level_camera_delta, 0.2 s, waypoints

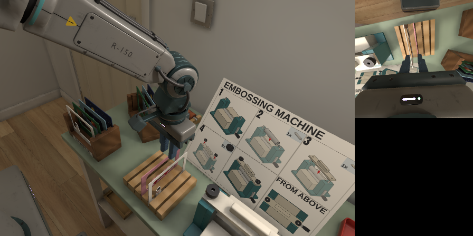R 14 435 360, 0 100 1, -69 -1 72, 20. Camera 608, 6 66 75, 100 -8 0

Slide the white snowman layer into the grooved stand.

R506520484500492500500
